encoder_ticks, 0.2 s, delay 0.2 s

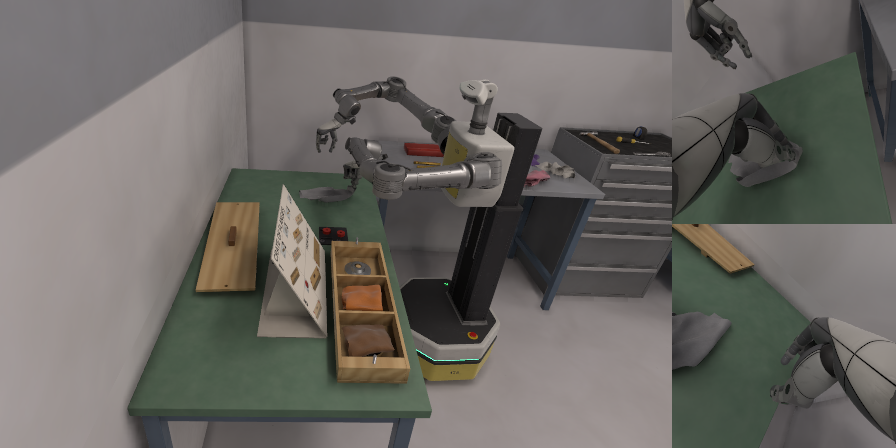R joints 87 85 -81 103 -98 55 -142, 625 -322 153, 0 0 -100, 100 9 0, 22, tips 14 25 134, 16 78 136, 7 47 80, -11 43 71. L joints 84 33 -72 102 -108 56 -151, 511 -122 67, 1 -1 -100, -48 88 -1, 0, tips 17 -43 136, 19 -55 136, 7 -49 67, -11 -47 60. Torso joints 609. Base. Camera 814 1566 866, -12 -85 -51, -99 10 7
3041,3017,1128,3223,938,2679,430,22,14,25,134,16,78,136,7,47,80,-11,43,71,3006,2427,1229,3205,821,2685,325,0,17,-43,136,19,-55,136,7,-49,67,-11,-47,60,609,0,0,2048

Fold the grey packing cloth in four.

3041,3017,1128,3223,938,2679,430,22,14,25,134,16,79,136,7,47,80,-11,43,71,2999,2422,1222,3218,806,2683,336,0,21,-77,121,24,-25,120,7,-48,68,-11,-47,60,609,0,0,2048
